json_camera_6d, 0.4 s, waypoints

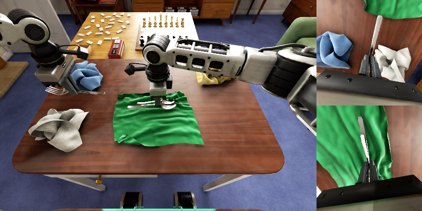R -2 -18 529, 0 59 81, -4 -81 59, 4. L -287 -52 490, 0 59 81, -3 81 -59, 6. Base. Head 0 54. Camera 1259, 0 -58 -81
{"right": {"position": [-0.002, -0.018, 0.529], "rotation": [-0.999, 0.036, -0.023, -0.042, -0.809, 0.586], "gripper": 0.004}, "left": {"position": [-0.287, -0.052, 0.490], "rotation": [0.999, 0.026, -0.023, -0.035, 0.808, -0.588], "gripper": 0.006}, "base": [0.000, 0.000, 0.000], "head": [0.000, 0.948]}

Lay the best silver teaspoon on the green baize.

{"right": {"position": [-0.002, -0.014, 0.535], "rotation": [-0.999, 0.036, -0.023, -0.043, -0.810, 0.585], "gripper": 0.003}, "left": {"position": [-0.287, -0.052, 0.491], "rotation": [0.999, 0.040, -0.033, -0.051, 0.808, -0.587], "gripper": 0.004}, "base": [0.000, 0.000, 0.000], "head": [0.000, 0.944]}
